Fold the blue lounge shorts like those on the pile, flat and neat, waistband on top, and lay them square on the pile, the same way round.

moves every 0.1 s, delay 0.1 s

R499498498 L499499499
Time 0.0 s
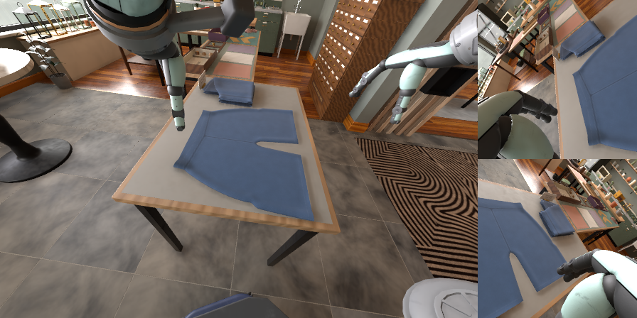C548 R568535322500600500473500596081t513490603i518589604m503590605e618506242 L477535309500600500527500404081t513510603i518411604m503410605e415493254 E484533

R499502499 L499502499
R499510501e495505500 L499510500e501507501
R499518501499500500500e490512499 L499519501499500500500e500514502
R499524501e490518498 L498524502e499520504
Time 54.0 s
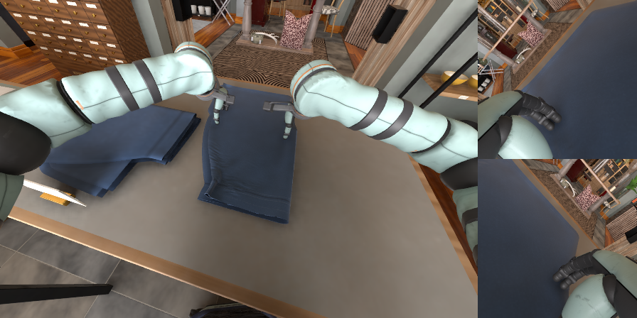C552 R537579342500600503527497596060t513503605i518576606m504576606e597547283 L487579356501600503473503404059t512497604i518425605m504425605e425537282 E495527

R499500498 L500500499
R499500499 L500500499
L499500499
R500499499 L499500499
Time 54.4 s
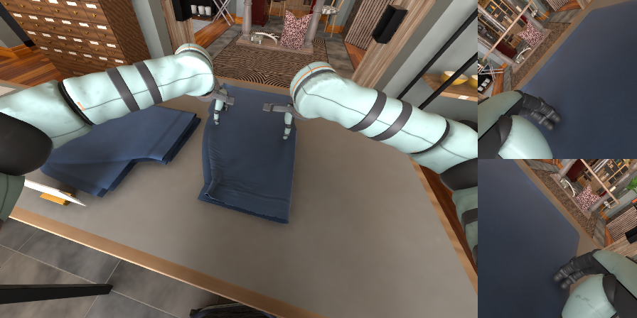C552 R537579342500600503527497596060t513503605i518576606m504576606e597547283 L487580356501600503473503404060t512497604i518425605m504424605e425538282 E495527

R500500499 L500501499t500501501
R499501499
hold
Lt501501500
hold
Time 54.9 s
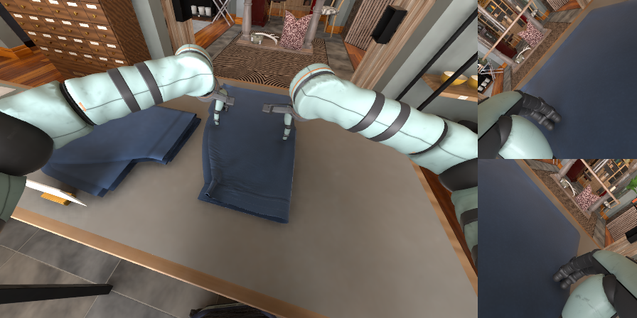C552 R537580342500600503527497596060t512503604i518576606m503576606e597548283 L487580356501600502473502404060t513497605i518425605m504425605e425538282 E495527

Rt500500499
hold
L499501498
R500500499t501500500
L500502499
R500501499 L500502499
hold
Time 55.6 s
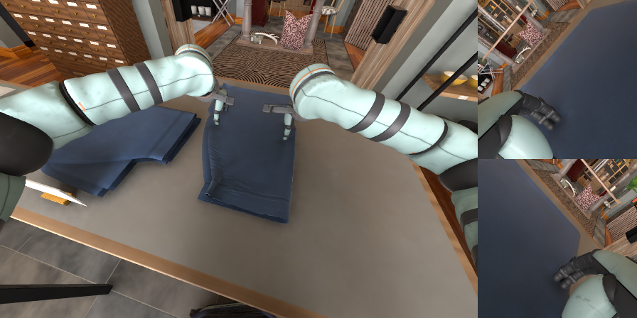C552 R537580342500600503527497596061t513503604i518576606m503576606e597548283 L487580356501600502473502404060t513497605i518425605m504424605e425538282 E495527

Rm500500499 Lm499499500
hold
R499502499
Rt500502501i500498500m500497500 Lt500499500i500502500m500502500
Rt500507500m500498500 Lt500494500i500506500
Rt501513500i499494500m500496500 Lt501486500i500511500m501505500
R500501500t501518499i499491500m500495500 Lt501481499i500513500m500507500
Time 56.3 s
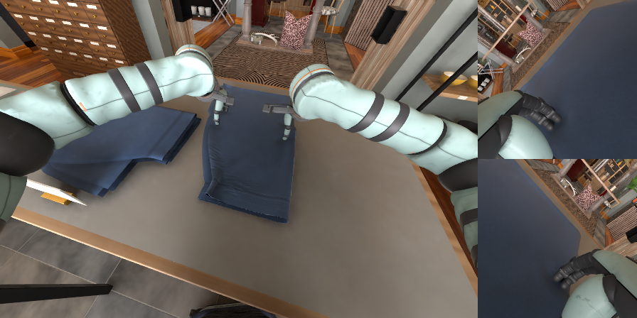C552 R537580342500600502527498596059t512504604i518575605m504575605e597548283 L487580356501600502473502404058t513496605i518426605m503425605e425538283 E495527

Rt501520499i499489500m500494500 Lt501480498i499512499m500508499
R500502500t501518498i500489499m500493500 Lt501486498m500508499
Rt501512498m500494499 Li500505500m500506500
Rt500503500i500497500m500497500 L500501499t500499500i500500501m500503500
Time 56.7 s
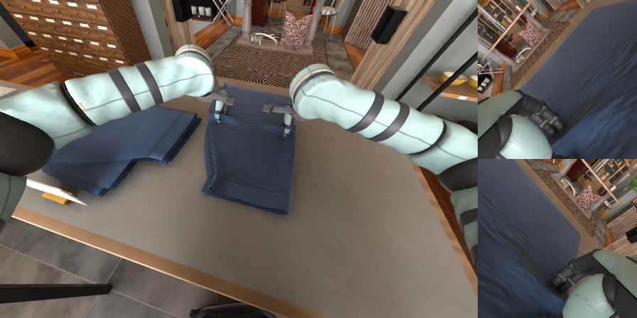C552 R537580342500600503527497596035t513520604i517566605m504569605e597548283 L487580356501600502473502404031t513480604i517440604m503432604e425538283 E495527

Rt500493501i500503500m500501500 Lt500507501i500494501m500499501
Rt499487501i500506500m500503501 Lt499512501i500490500m500497500
Rt499486501 Lt499513501i501490500m500496500
Rt499486501i501505500m500502501 Lt500512501i501492500m500497500
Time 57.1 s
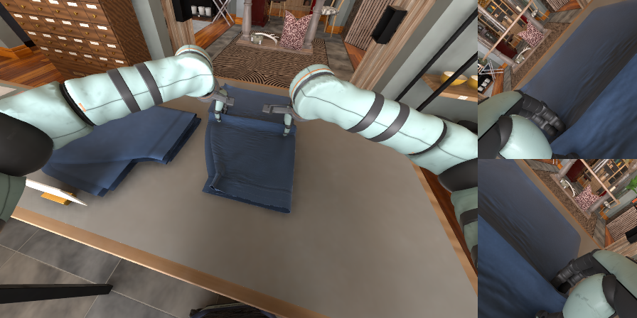C552 R537580342500600503527497596034t513520603i517565605m504568605e597548283 L487580356501600503473503404034t513481604i517437605m503433605e425538283 E495527

Rt500488500i501504500 Lt500510500i501494500
Rt500489500m500501500 Lt500509500i500496500m500498501
Rt500493501i500500501m500499500 Lt500502500i500501500m500501500
Rt500505500i500497500 Lt501493500i499505500
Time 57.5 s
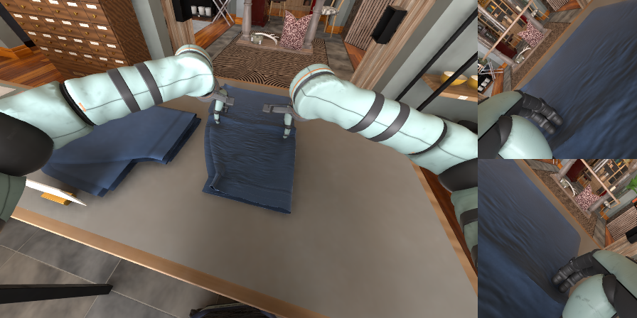C552 R537580342500600503527497596048t512509604i518570605m504569605e597548283 L487580356501600502473503404049t512491604i518429605m503430605e425538283 E495527

Rt501517498i499490499m500495499 Lt501483498i499511499m500505499
Rt502527495i499484498m500492498 Lt502474495i499516498m500507499
Rt503532492i499481497m500489498 L500502500t502471493i500517497m500509499
R500502499t502521494m500490498 Lt502481495m500508499
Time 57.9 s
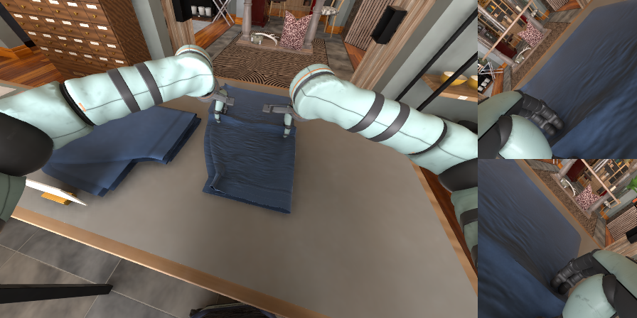C552 R537580342500600503527497596032t513520603i517562605m504565605e597548283 L487580356501600502473503404031t513479603i517438604m503434604e425538283 E495527

Rt500507499i500493499m500493500 L500501499t500495500i500506500m500506500
Rt499499502i500497500 Lt500503502i500501500
R500502499t499497502i500498500m500498501 Lt499504503i500500501
Rt499494502i500501500m500500501 Lt499507503i500498501m500500501
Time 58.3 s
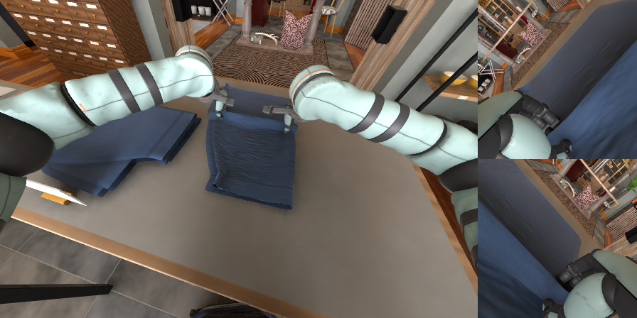C552 R537580342500600503527497596010t514533601i517554604m504558604e597548283 L487580356501600503473503404010t514466601i517446604m503441604e425538283 E495527

Rt499488503i500505501m500503501 Lt499513503i500494501m500498501
Rt499485503i500508501m500505501 Lt499516502i500492501m500496501
Rt499485502i501508501m500505501 Lt499515502i500492501m500496501
Rt499486502i501507501m500505501 Lt500513501i501493501m500496501
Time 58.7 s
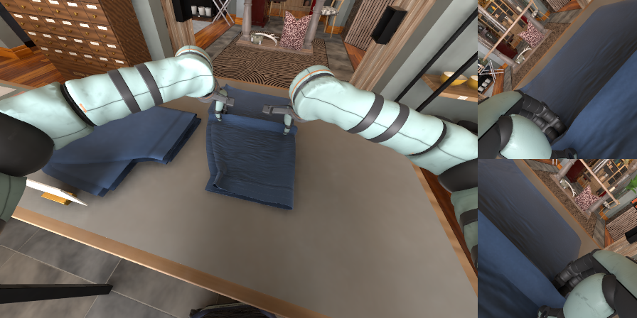C552 R537580342500600503527497596022t513525603i517559605m504560605e597548283 L487580357501600503473503404024t513477603i517441605m503440605e425538283 E495527

Rt499486501i501506501 Lt500511501i501494501m500497501
Rt499487501 Lt500510501
Rt499491501i500501500m500499500 Lt500503500i500501500m500501500
R499502499t500497501m500499500 Lt500494500i500504500
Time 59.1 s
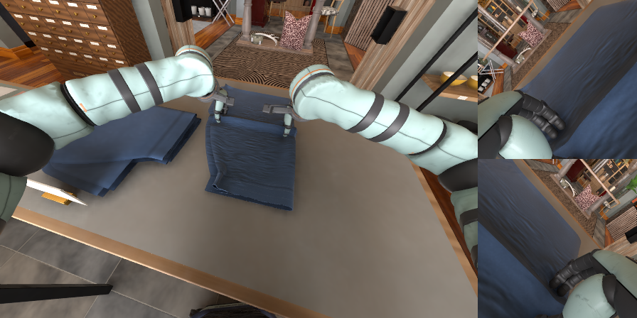C552 R538580342500600503527497596035t513516604i518564606m504564606e597548283 L487580357501600503473503404036t513485604i518436606m503437605e425538283 E495527

Rt501509499i500494499m500497499 L500502499t501485498i499509499m500504499
Rt502518496i499489498m500494498 Lt502477495i499514497m500507498
Rt503526492i499484496m500491497 Lt503473491i499517495m500509497
Rt503527490i499483495m500491497 L499501499t502482493m500508498
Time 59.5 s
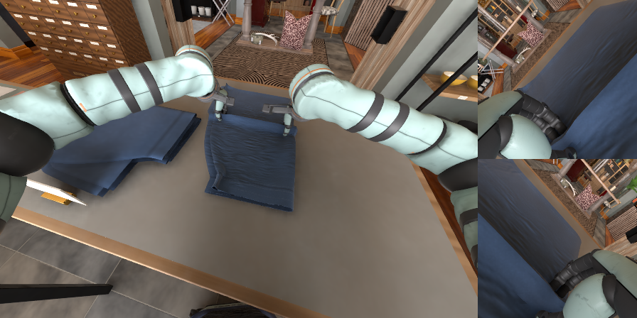C552 R537580342500600503527497596020t513526603i517557604m504560604e597548283 L487580356501600503473503404013t514470602i517446604m503442604e425538283 E495527

R500501499i500486495m500492498 Lt501492497i500507498m500505500
Rt501514495i500488497m500494499 Lt500495499
R500501499t501511496i500490497 L500501499t500498500i500505499m500502500
R500502499t501508498i500492498m500496500 Lt499500501i500504500m500502500
Rt500504499i500494499m500497500 Lt499503501i500502500m500501500
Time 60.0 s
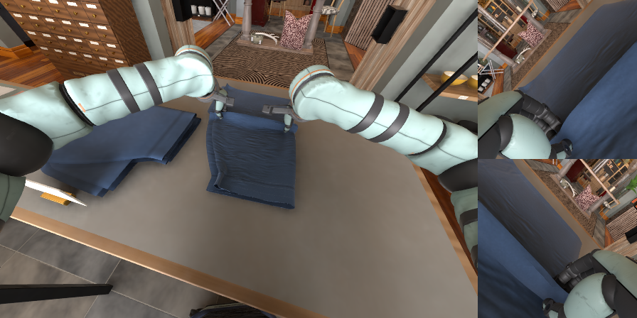C552 R537580342500600503527497596006t514535601i518552604m504554603e597548283 L487580356501600503473503404006t514465601i517448604m503446604e425538282 E495527

Rt500501501i500496500m500498501 Lt499504502i500501500m500500501
R500503499t499499501i500497500 Lt499504502
Rt499499501i500498500 Lt499504502i500500501
Rt499501500i500497499m500498500 Lt499505502m500501501
R500503499t500506498i500494498m500496499 L500503499t500500501i500501500m500501500
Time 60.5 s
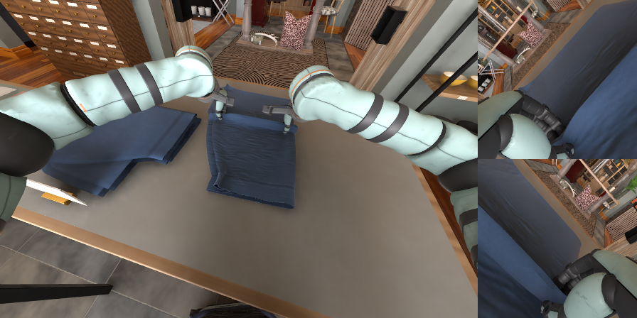C552 R537580342500600503527497596008t514532603i518552605m504554605e597549283 L487580357501600503473503404010t513469603i517448605m503446605e425538283 E495527

Rt500509497i499492498m500495499 L500503499t501490497i500507498m500504499
Rt500509497 L500502499t501485494i500511496m500506498
R500502499t501512495i499489496m500494498 Lt501484494i500511496m500507498
Rt502521490i500483493m500491497 Lt502481491i499514494m501508497
Rt503522489m500491496 Lt502479490i499516494m501508497
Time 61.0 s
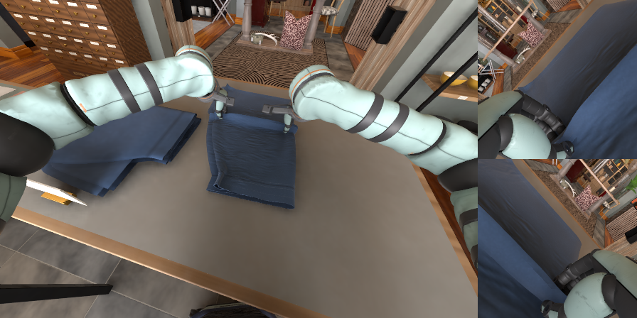C552 R537580342500600503527497596006t514533602i517551604m503552605e597548283 L487580356501600503473503404005t514467603i518449605m503449604e425538283 E495527

Rt502522489i499483493 Lt503477488i499517492m501508496
Rt502522489
Rm500491497 L499501499t503477488i501518492m500508497
R500503499t502522489i498482493
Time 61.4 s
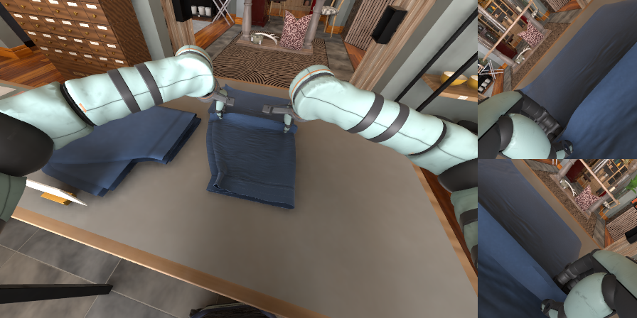C552 R537580342500600503527497596005t514534602i518551605m503552604e597548283 L487580356501600503473503404003t513465602i514449604m504450603e425538283 E495527

Ri499482492 L500502499
Rt503523488i500481492m501491496 Lt501477488m500508497
R501502499 Li495517493
Lt501476488
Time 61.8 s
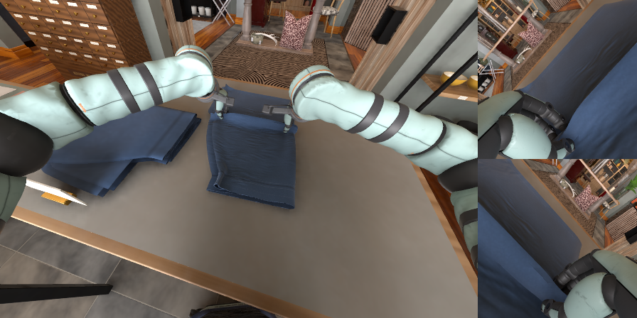C552 R537580342500600503527497596005t514534602i519551605m503551605e597548283 L487580356501600503473503404002t516465602i522450604m503451604e425538283 E495527

hold
R499503499m500491496 Li498519492m501508497
hold
Lt502476487
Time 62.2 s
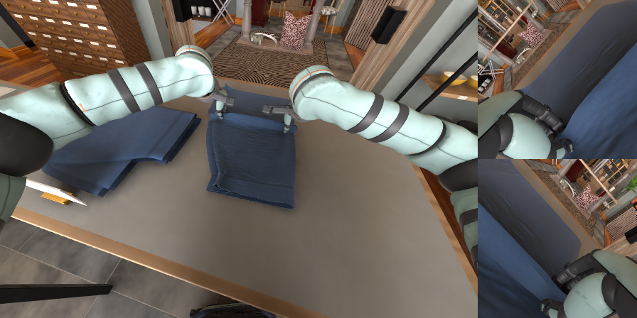C552 R537580342500600503527497596005t515534602i520551605m503551604e597548283 L487580356501600503473503404002t515465603i521450605m503451604e425538283 E495527

Lt501475487m500509496
hold
Li492516493
hold
Lt501474486
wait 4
R499499499 L500500499
R499496499 L499496499
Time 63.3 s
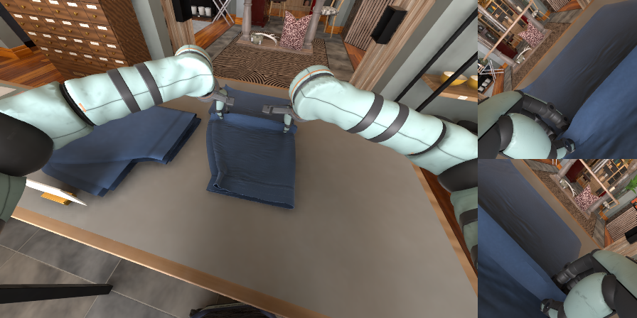C552 R537580342500600503527497596005t515534602i520551605m503551604e597548283 L487580357501600503473503404001t516466603i524452605m503452604e425538283 E495527

R500492499499500500500 L499492499
R500488498t502524488m501491496 L500488498
R499485498 L500486497
R499485498 L499485498
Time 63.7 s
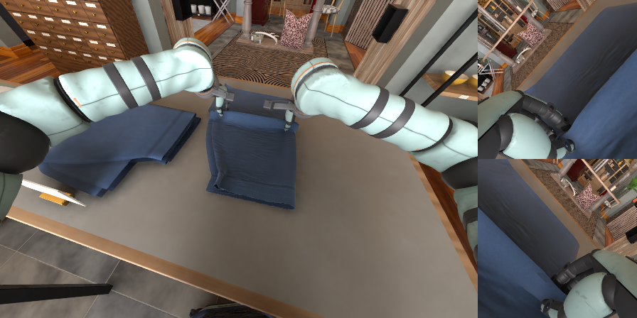C552 R537577342500600502527498596005t515534603i520550605m503551604e597546282 L487577356501600502473503404000t515465603i524453605m503453604e425536282 E495527

R499485498 L499485499
R499484499499500500500 L499485498499500500500
R500483499 L500484498
R500482499 L500482498
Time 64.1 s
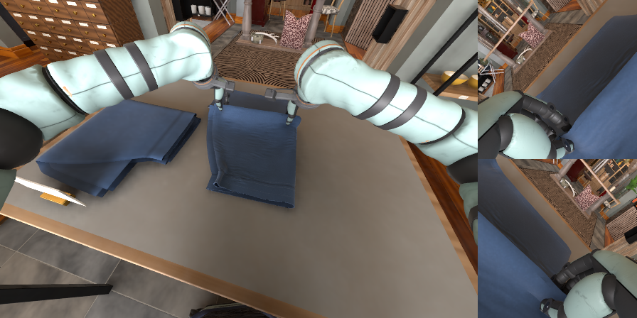C552 R537570342500600501527499596005t515534603i520551605m504551604e596542283 L487570356501600502473502404000t515465603i524453605m503453604e425532282 E495527

R499482499 L499482498500500501500
R499482498 L499482499m501509496
R499482498 L499482499
R499482499499500500500 L499483498499500500500
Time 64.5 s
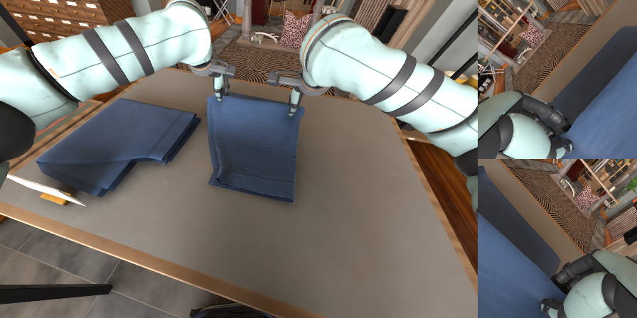C552 R537564341500600501527499596005t515534603i520551605m504551604e595538283 L487563356500600502473502404000t514464603i525453605m503453604e427530281 E495527

R499482499 L499483498
R500482498 L500483498i492516493
R500482498 L499483499
R499483499 L499483498t503475487i493517492
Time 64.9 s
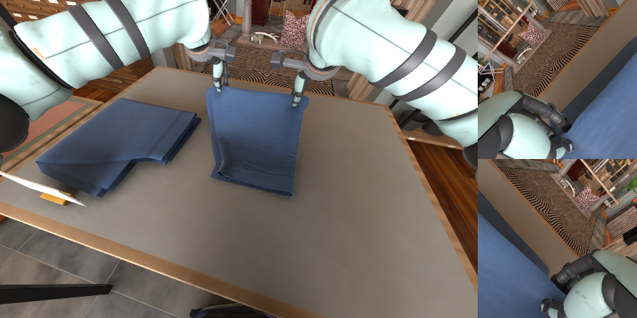C552 R537556341500600500527500596005t515534603i520551605m504551604e594534283 L487556355500600501473501404000t514464603i523453605m503453604e428526281 E495527

R499484499 L499485498t504476487i497520490
R499485498499500500500 L499486499
R500486498 L500486498t504476487i497521490
R500488498 L499488498499500500500
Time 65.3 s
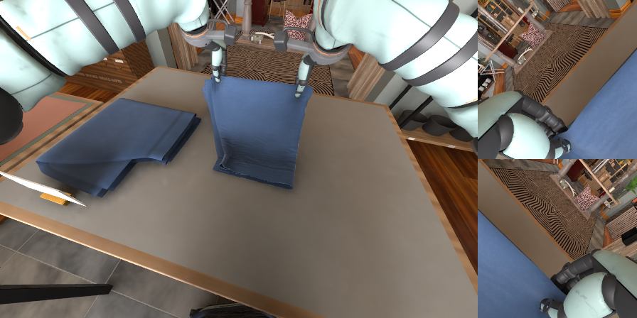C552 R537550341500600500527500596005t515534603i520551605m504551604e593530284 L487550355500600501473501404000t511463603i518450606m503453604e430523281 E495527

R500489499 L499489498
R499491499 L499491498
R499494498 L499494499t504475486m501510495
hold
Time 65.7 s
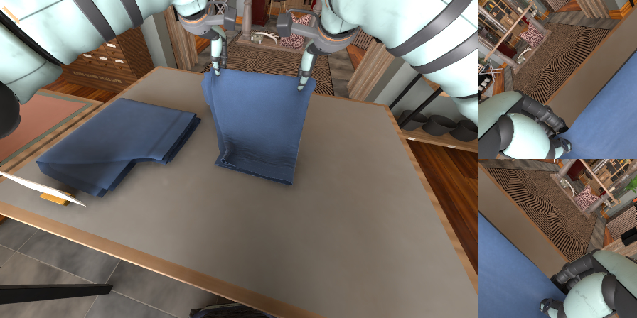C552 R537546341500600499527501596005t515534603i520551605m504551604e592527284 L487546355500600500473500404000t512463603i519451606m503452605e431521280 E495527

R500498499
hold
hold
hold
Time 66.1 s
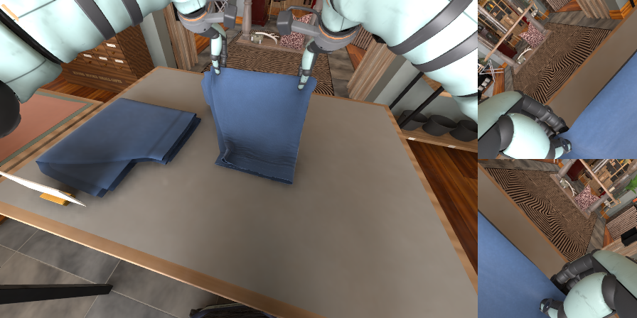C552 R537546341500600499527501596005t515534603i520551605m504551604e592527284 L487545355500600500473500404000t512463603i520451606m503452605e431521280 E495527

hold
L499499498
L499500498t503482492i497516493m501507497
L499500498t501497498i498506497m500501499
L499500498t501507501i499500499m500498500
Lt501511501i499497499m500495500
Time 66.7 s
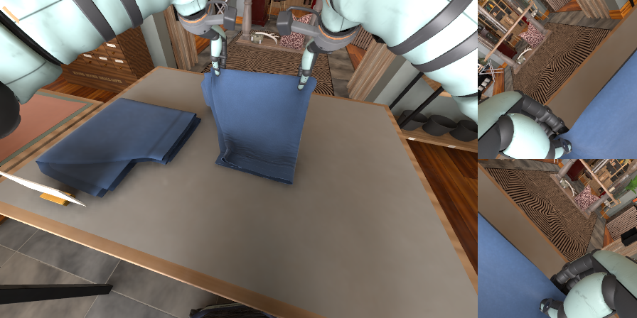C552 R537546341500600499527501596005t515534603i520551605m504551604e592527284 L487546355500600500473500404002t512466603i518451605m503451605e431521280 E495527

L500500497t501509501i499498500m500497500
L500501497t500510501i500494501m500494501
Rm500491496 L500503498t500504500i500497500m500497500
L501504498t500505500i500494500m500494500
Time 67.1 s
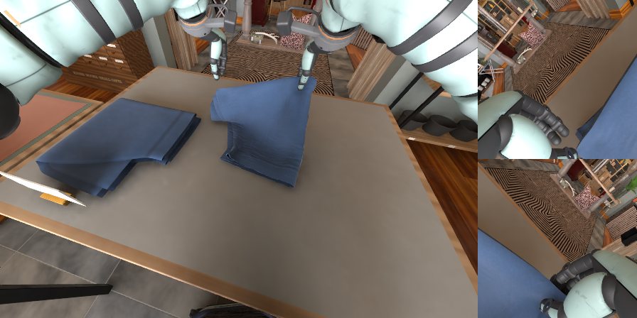C552 R537546341500600499527501596004t515534603i520551605m504551604e592527284 L487547355500600500473500404016t513476604i518447605m503447605e430522280 E495527

L501504498t500501500i500498500m500498500
L501504498t500505500i500494500m500494500
L501504498
L501505498
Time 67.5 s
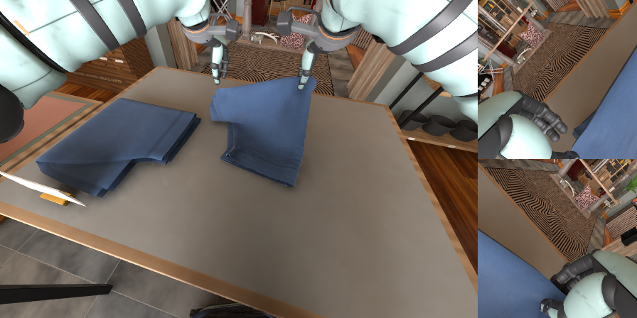C552 R537546341500600499527501596004t515534603i520551605m504550604e592527284 L488550355500600500473500404025t513479604i518442605m503442605e430523281 E495527

L500505498
L500504498
L500503498
L500503498
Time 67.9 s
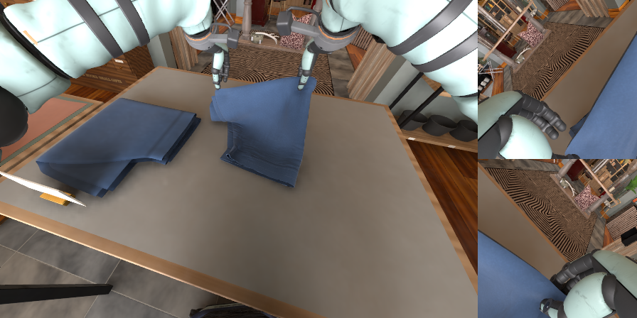C552 R537546341500600499527501596004t515534603i520551605m504550604e592527284 L488552355500600500473500404030t513481604i518439605m503439605e430524281 E495527

L500503498
L500502498
hold
hold
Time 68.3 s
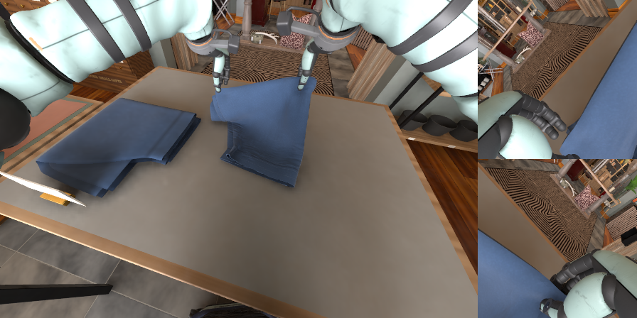C552 R537546341500600499527501596004t515534603i520551605m504550604e592527284 L489554355500600500473500404030t513481604i518439605m503439605e429525281 E495527

hold
L499499498500501499500t500503500i500497500m500497500
L499500498500501497500t500504500e498501500
L500500498499500496500t500506500i500495500m500495500e499502500
L500499497499500496500t500503500i500498500m500498500
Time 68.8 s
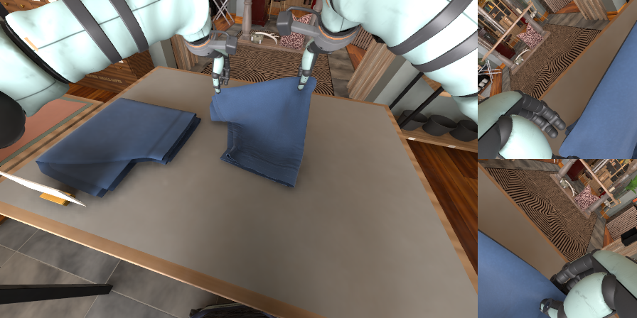C552 R537546341500600499527501596004t515534603i520551605m504550604e592527284 L489554355503600499472500404035t513484604i518437605m503437605e428525281 E495527

L500500497499500496500t500505500i500495500m500495500
L500500498499500496500t500502500i500498500m500498500
L500500498499500496500t500506500i500494500m500494500
L500501498499500496500t500502500i500498500m500498500
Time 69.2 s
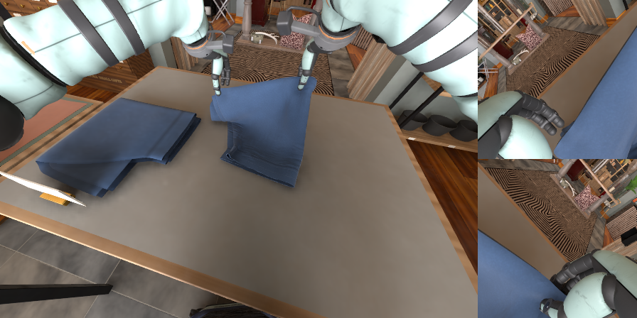C552 R537546341500600499527501596004t515534603i520551605m504550604e592527284 L489555354509600498472500404043t513488604i518433605m503432605e427526281 E495527

L500503498499500497500t500505500i500495500m500495500
L500506498499500497500t500502500i500498500m500499500
L501507497499500497500t500504500i500496500m500496500
L501507497499500497500t500502500i500498500m500499500
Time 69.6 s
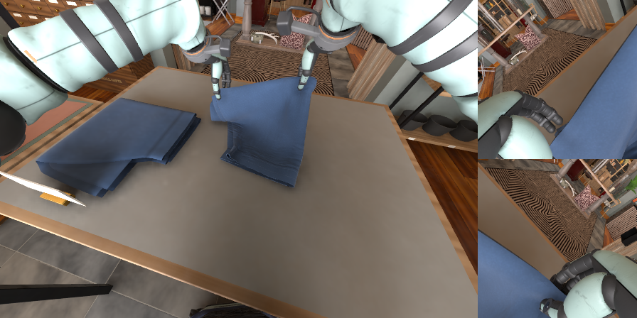C552 R537546341500600499527501596004t515534603i520551605m504550604e592527284 L489558354514599496472500404051t512492604i518429605m503429605e425528281 E495527

L501507498500500497500t500504500i500497500m500496500
L501507498500500497500t500502500m500498500
L501507498499500497500t500503500i500497500m500497500
L501507498499500497500i500498500
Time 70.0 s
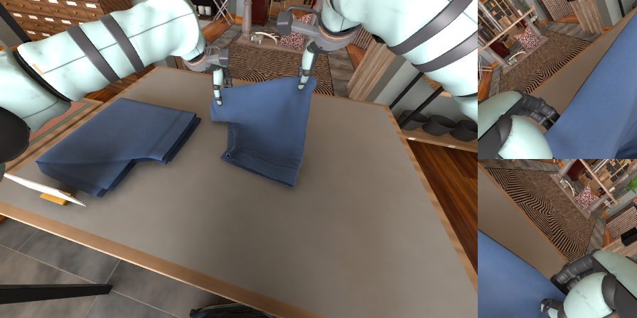C552 R537546341500600499527501596004t515534603i520551605m504550604e592527284 L490562353518598495472500404058t512496604i518425605m503425605e424532281 E495527

L501507498499500496500t500503500i500497500m500497500
L501506497499500497500
L500504498
hold
